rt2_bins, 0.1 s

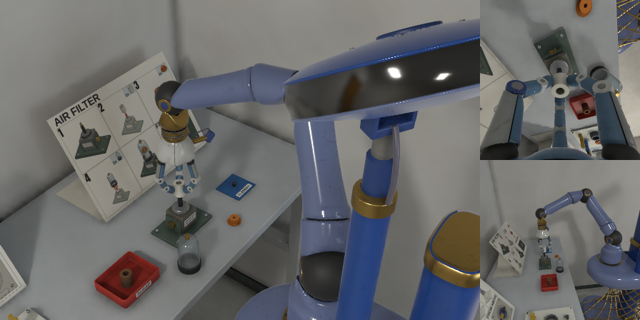R 523 -97 137, -1 1 -100, -61 80 1, 23, tips 0 -19 146, 18 10 145, -17 9 146. Base. Camera -275 736 1138, 46 -63 -63, -81 -59 0

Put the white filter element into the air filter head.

0 128 128 126 128 128 128 239 128 128 128 128 128 128 128 128 128 128 128 128
